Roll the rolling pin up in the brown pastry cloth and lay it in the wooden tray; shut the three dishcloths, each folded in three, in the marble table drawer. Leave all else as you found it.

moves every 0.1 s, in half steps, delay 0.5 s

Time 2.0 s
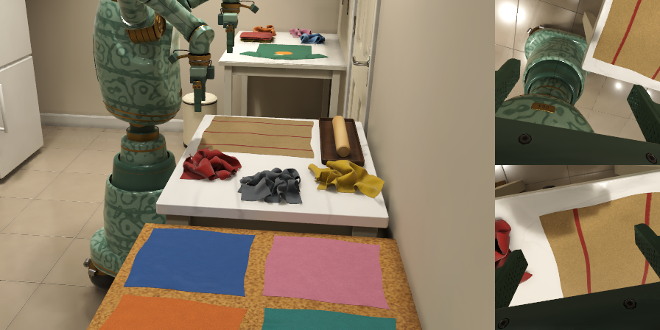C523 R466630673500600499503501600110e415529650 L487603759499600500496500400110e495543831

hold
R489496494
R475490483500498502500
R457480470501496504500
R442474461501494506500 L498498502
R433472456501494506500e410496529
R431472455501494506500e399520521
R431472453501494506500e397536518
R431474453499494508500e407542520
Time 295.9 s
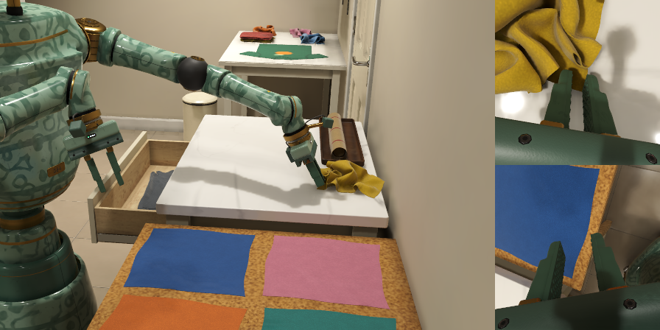C523 R431629518533593483410526466029e371583468 L551658589546588490479500402013e465594632

L501498508
hold
L500500502
hold
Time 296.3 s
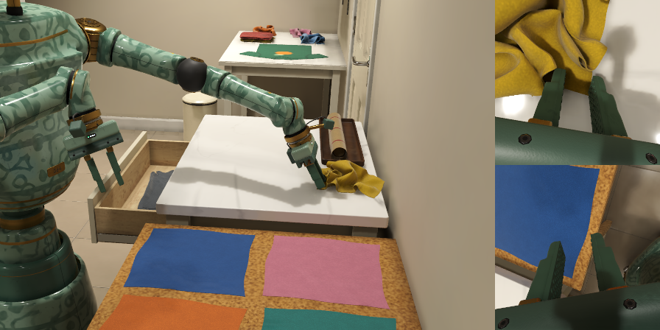C523 R431629518533593483410526466029e371583468 L552659591546588490479500402025e465594630

hold
hold
L502498500500500498500
L504498499
L504498501500500498500
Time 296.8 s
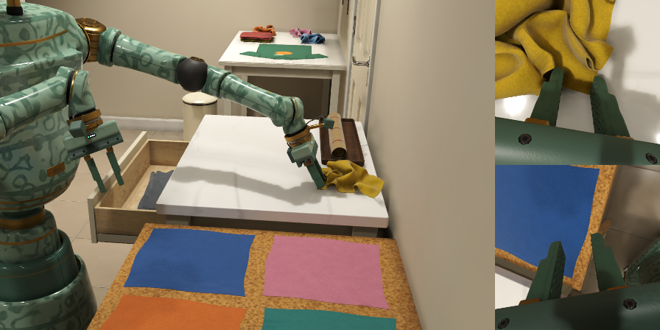C523 R431629518533593483410526466029e371583469 L552659592546588490479500402028e465595632

hold
hold
hold
L500500500
L500502500
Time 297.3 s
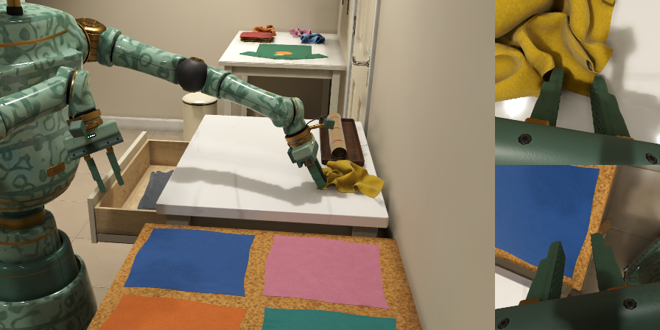C523 R431629518533593483410526466029e371583469 L553659592547588490479500402028e465595631

L500504498
L502504498
L502504500
L502504500
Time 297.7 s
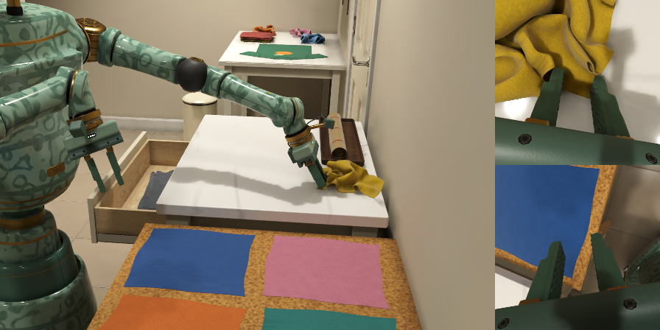C523 R431629518533593483410526466029e371583469 L553659592547588491479501402028e465595631

hold
hold
hold
L500504502500500500496
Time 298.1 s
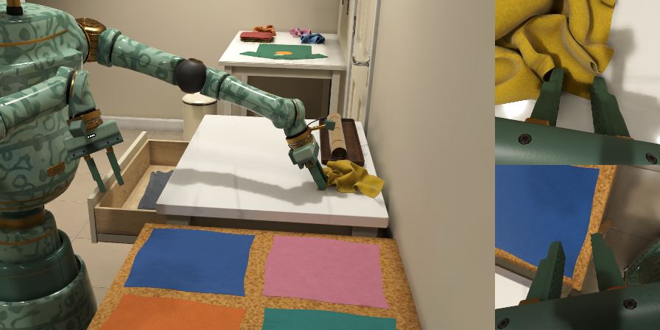C523 R431629518533593483410526466029e371583468 L553660592547588490479500402028e464595628

hold
L499506504500500500496
hold
L499506504500500500496
L499506506
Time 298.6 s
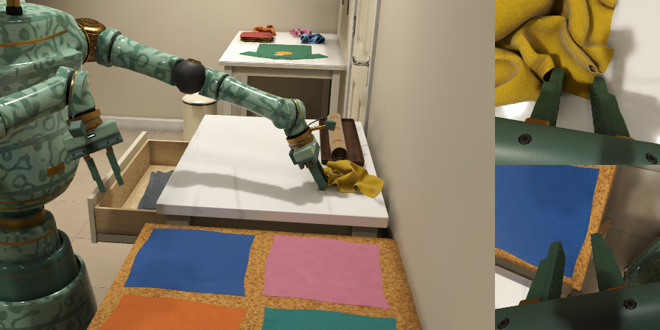C523 R431629518533593483410526466029e371583469 L554660592548587490479500402028e463595625

L499508506502500502496
L499508506
L499506506500500500496
hold
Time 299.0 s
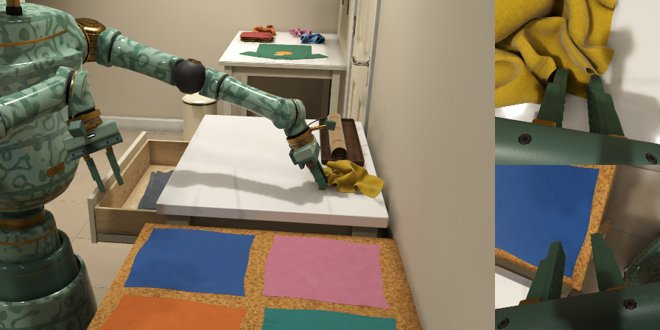C523 R431629518533593483410526466029e371583469 L554660592548587490479500402021e463595626

L499508508502500500497
hold
L499508504500500502497
L499508506500500502500
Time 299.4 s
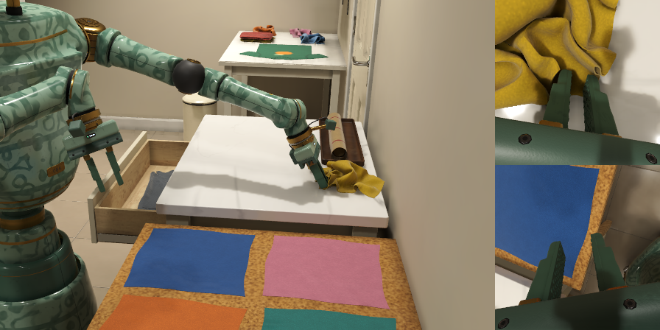C523 R431629518533593483410526466029e371583469 L554660592547587490479500402014e463594624

hold
L499508508
hold
hold
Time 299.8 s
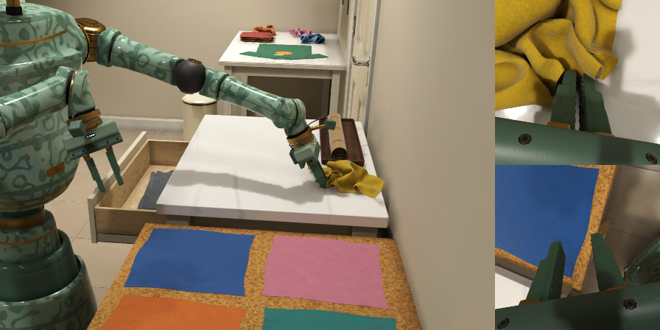C523 R431629518533593483410527466029e371583469 L554660593548587490479500402006e464595627

hold
hold
L496498501502500500507
L489494502502498500512
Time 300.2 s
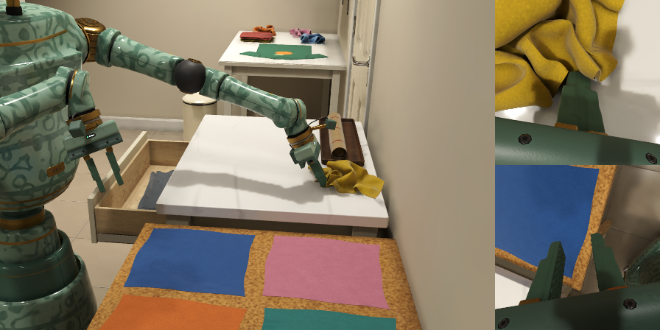C523 R431629518533593483410526466029e371583469 L554660593548587489479500402000e464595626

L484486501502498502500
L480478500501498504505
L480472497501498506500
L482472497501498506505
L482474499501498508500
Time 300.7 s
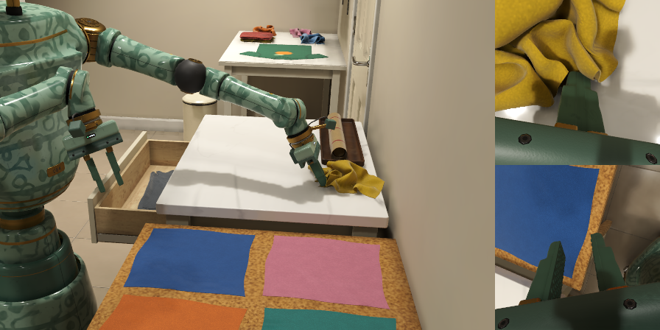C523 R431629518533593484410526466029e371583469 L554660593548587490479500402002e464595628

L480474499501498508500
L480476499503498509500
L482480501503498509504
L484486499501498506500
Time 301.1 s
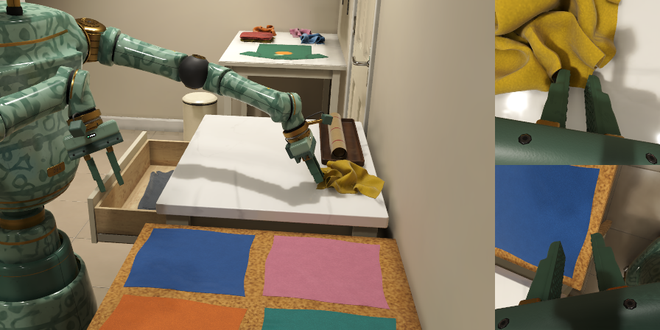C523 R431629518533593483410526466029e371583469 L550656593545589492480501402017e466593637

L488490500501498504500
L494494501
L498498500500500502500
hold
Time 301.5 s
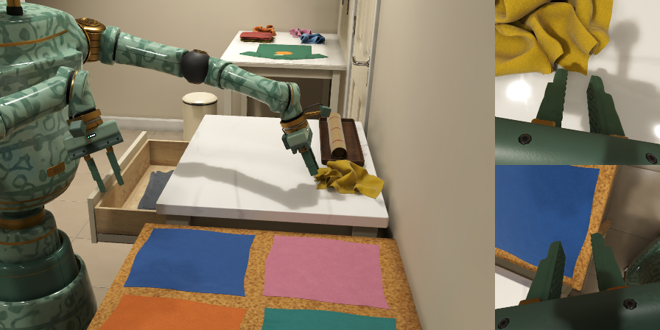C523 R431629518533593483410526466029e371583468 L546650593540591493482501402022e467591640

hold
L500498502
L499498506 B500499500
L498498510 B501498499
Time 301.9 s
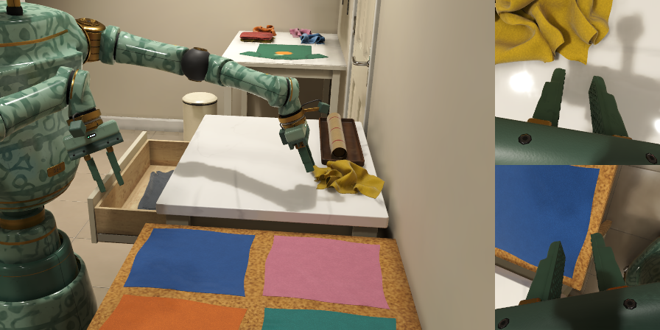C523 R431629518533593483410526466029e371583469 L544648593537593495483501401026e467590641

L500500514 B502496498
L501500516 B503494498
L500498522 B503493497
L499498528500498500500 B504491497
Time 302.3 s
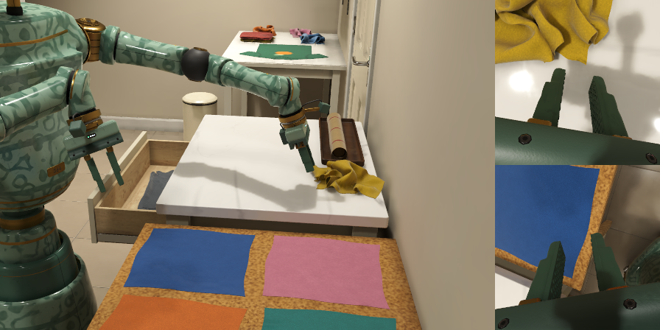C523 R431629518533593483410526466029e371583468 L544648593536593494483501401026e467590640

L498500532 B505490496
L500500535500498500500 B505489496
L500500536500498500500 B505488496
L499498542500498500500 B506487495
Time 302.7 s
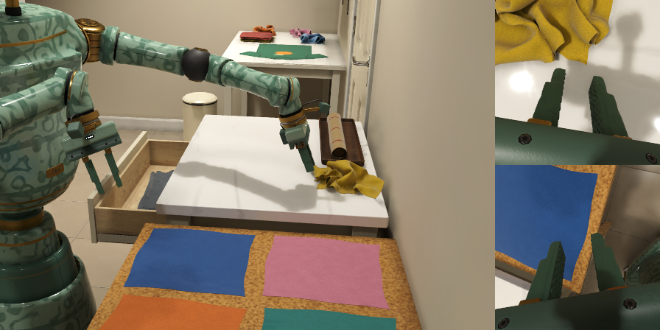C523 R431629515533593483410526466029e371583467 L544648593536593494483501402026e467590641

L500498545500498500500 B506487495
L502500547500498500500 B506486495
L500498545500498500500e496492536 B506486495
L498498544500498500500 B507485494
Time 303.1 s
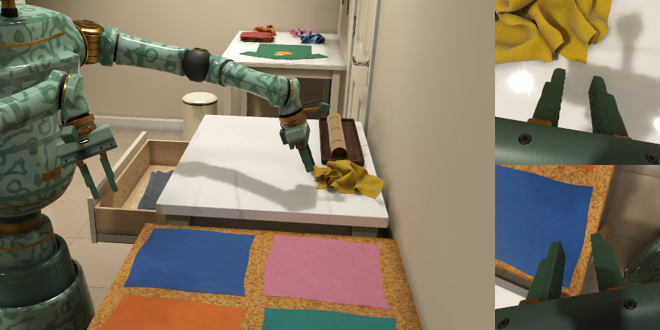C523 R430629509533593483409526468029e369583462 L544648593537593494483501401026e468590641

L500498547500498500500 B507485494
L500500545500498500500 B506486495
L500500545 B506487495
L501498541500498500500 B506487495
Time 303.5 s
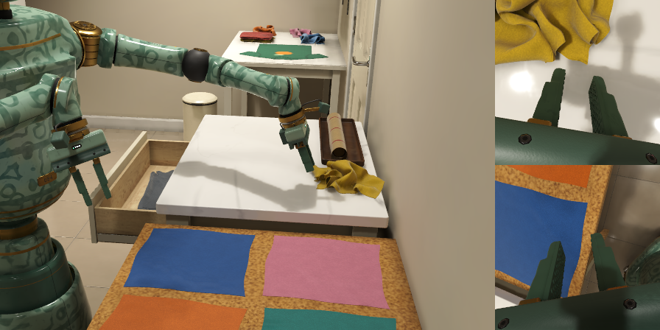C523 R428629501533593482409526469029e366583455 L544648593537593494483501401026e467590641

L501500539 B506488495
L500500535500498500500 B505489496
L500498533 B504490496
L499498528500498500500 B504491497
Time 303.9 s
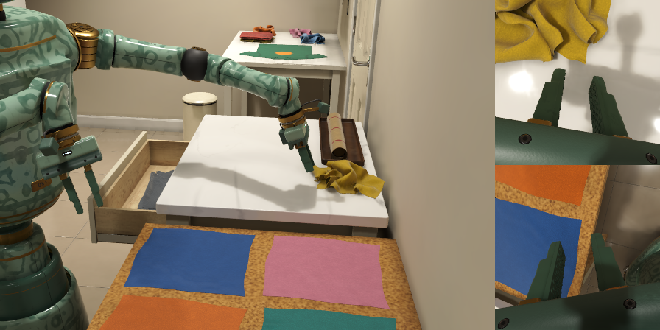C523 R426629493533593482408526471029e363583447 L544648592537593494483501401026e466589640

L498498522 B503493498
L499500516 B503495498
L500500514 B502496498
L500500510
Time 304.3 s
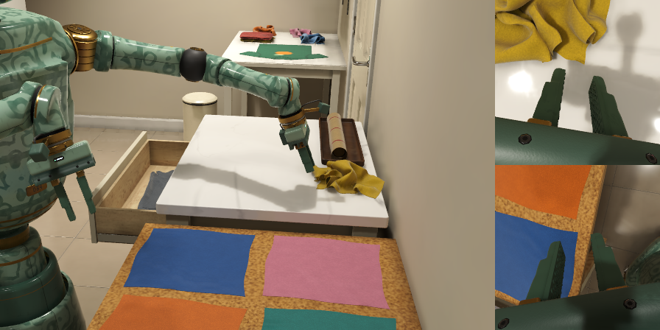C523 R424629486532593481408526472029e361583441 L544648592537593494483501401026e465589638

L499498508
L498498510 B501499500
L498500510 B502498499
L494500509500498500500 B504498499
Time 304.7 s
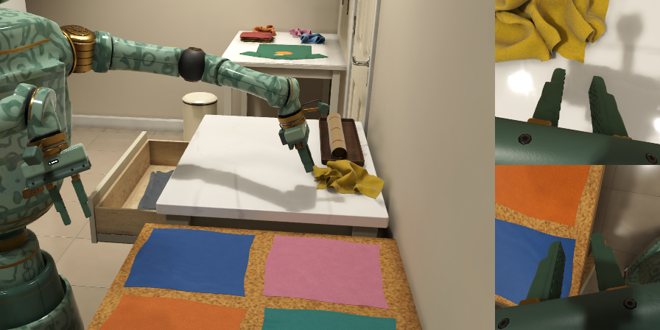C523 R423629482532593481408526473029e360583438 L544648592537593494483501402026e464589637

L492498513 B505497498
L492498521 B506496498
L490498521 B507496498
L490498525 B509495497
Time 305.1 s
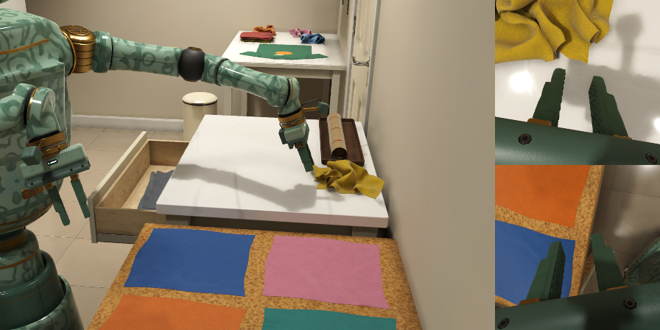C523 R423629482532593481408526473029e359583437 L544648593537593494483501401026e464589637

L489500529500498500500 B510494497
L486500532 B511494497
L484500532 B511493496
L486498536500498500500 B512492496
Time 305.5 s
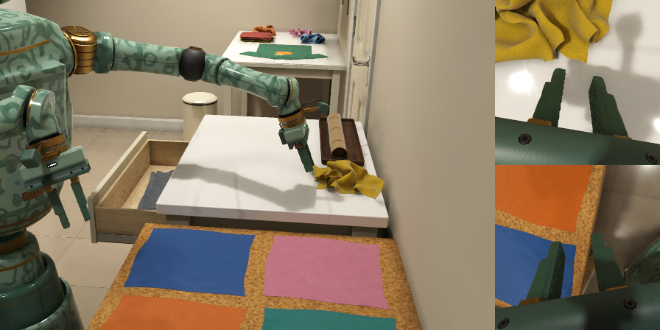C523 R424629479532593481407526473029e360583434 L544648593537593494483501401026e464588637

L486498536 B512492496
L483498540 B513492496
L483500540500498502500 B514492495
L483500540 B514492495
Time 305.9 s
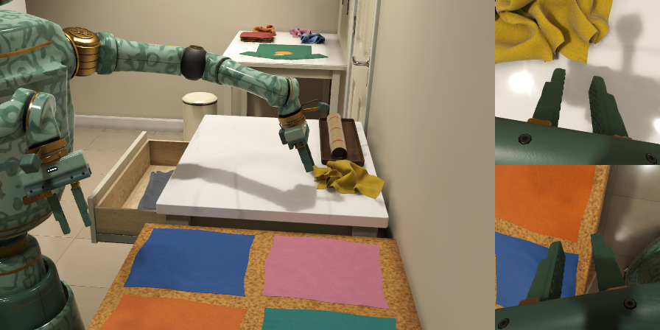C523 R425629473532593481407526474029e361583430 L544648593537593494483501401026e465588638

L483500538500498500500 B514492495
L481498541 B514492496
L483498542500498500500 B514492496
L485498538 B513492496
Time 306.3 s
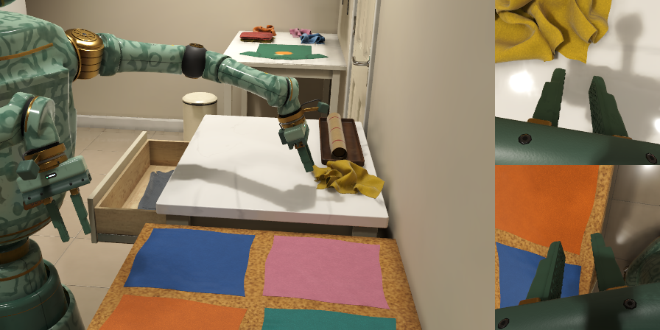C523 R427629466532593480407526475029e362583424 L544648593537593494483501401026e465587638

L484500536 B512492496
L483498538500498500500 B512492496
L486498534 B512493496
L486500532 B511494496
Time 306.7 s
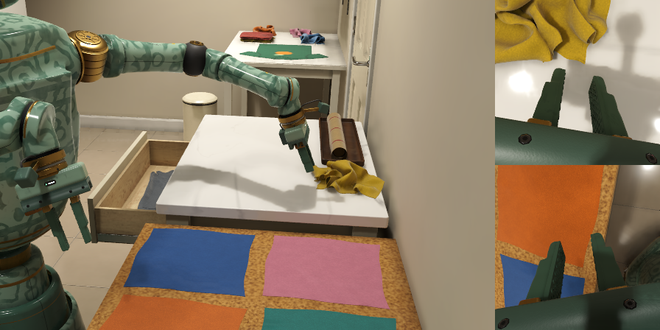C523 R429629459531593480406526477029e363583417 L544648592537593494483501401026e465585637

L487500528 B510494497
L489498527500498500500 B509494497
L490498523 B507495497
L491500517 B506497498
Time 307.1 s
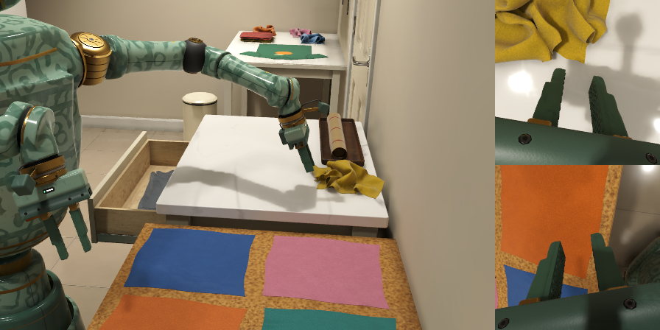C523 R430629452531593479406526478029e364583411 L544648592537593494483500401026e465582635

L493500515 B505497499
L496500511 B504498499
L495498507 B503498499
hold
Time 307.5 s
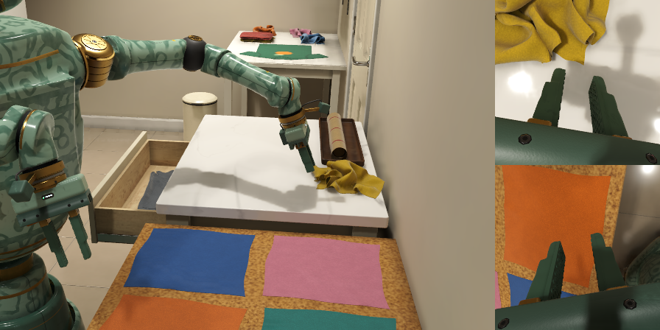C523 R431629447531593479406526479029e365583406 L544648592537593494483501401026e464580633

hold
hold
L504500503501498504500
L510500504500498510496
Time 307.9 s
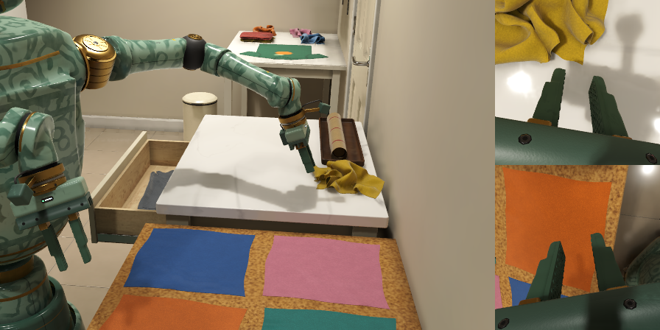C523 R432629444531593479406526479029e366583404 L544648591537593494483501402026e464579632

L513500504501498516500
L513502504503496519495
L514502502503496519500
L514504500502496521500
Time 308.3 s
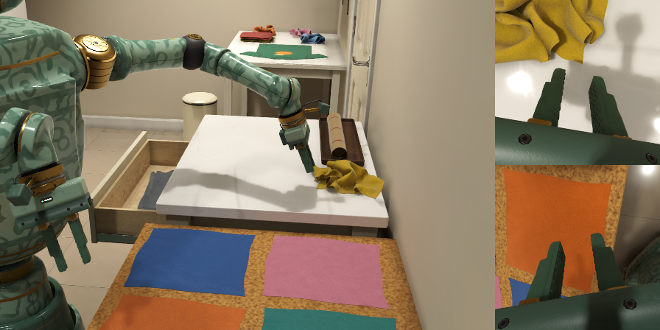C523 R432629444531593479406526479029e366583403 L544648592536593494483501401026e464579632

L512508500502496521500
L510512500502496521497
L508514499503496519500
L506516499503498517500
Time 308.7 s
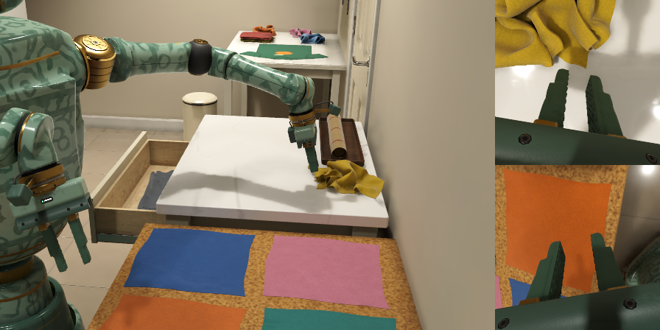C523 R432629444531593479406526479029e366583403 L547649593525597496485500401019e469582627

L504512499502498513500
L502508498501498508500
L500504500
hold
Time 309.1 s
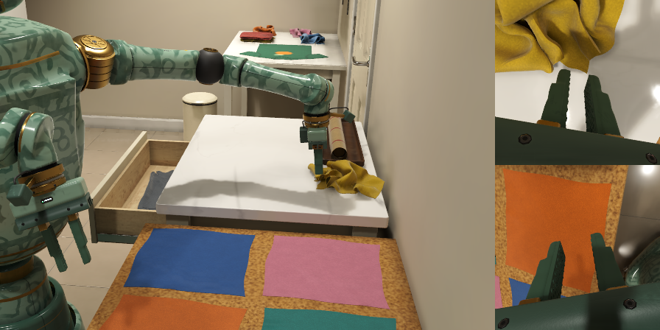C523 R432629444531593479406526479029e366583403 L550651593509600498488499401016e476585616

hold
L502502502
L504506501
L504510501
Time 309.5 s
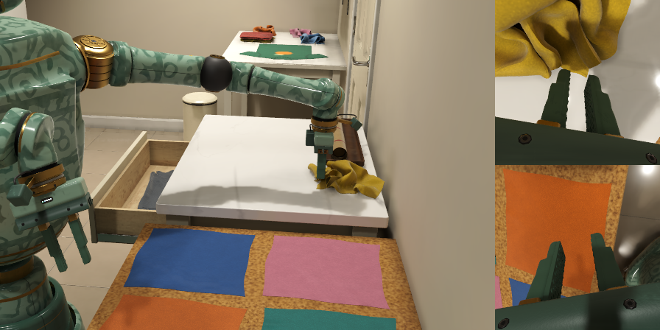C523 R432629444531593479406526479029e366583403 L551654592500600499489499401016e481588607

L504510501502500500500
L504512501
L502512502
L502512502500500498500
L502512502500500498508
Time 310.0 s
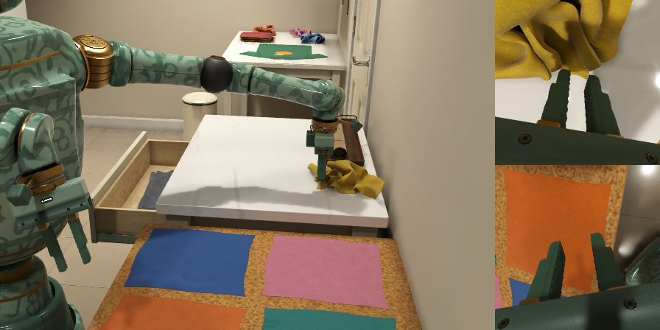C523 R432629444531593479406526479029e366583403 L552655592500600500489500401016e481588605

L500510502
L499506504500500500504
L501502508
L501500508
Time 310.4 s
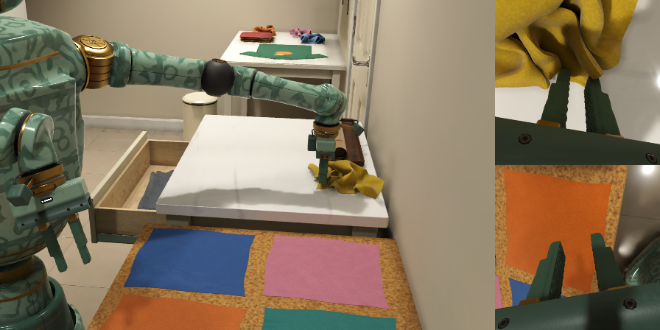C523 R432629444531593479406526479029e366583403 L553657593500600500489500401016e482589602

hold
hold
hold
L500498502500500500496
